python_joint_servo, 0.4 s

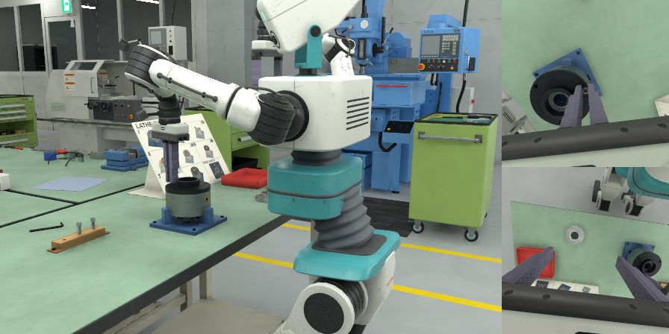R joints 144 55 -101 107 -49 112 -122, 325 -260 1172, 0 0 -100, 0 100 0, 128. L joints 113 15 -114 86 -66 75 136, 481 51 933, 0 0 -100, 95 -30 0, 12. Torso joints 323. Base. Camera -457 1191 1256, 49 -85 -20, -86 -50 0
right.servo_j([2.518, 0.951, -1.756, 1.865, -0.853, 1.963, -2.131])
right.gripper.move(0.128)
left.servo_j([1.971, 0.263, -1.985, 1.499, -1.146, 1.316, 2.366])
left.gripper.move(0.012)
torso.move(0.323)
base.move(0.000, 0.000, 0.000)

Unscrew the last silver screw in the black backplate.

left.servo_j([2.011, 0.249, -2.039, 1.506, -1.099, 1.274, 2.878])
left.gripper.move(0.027)
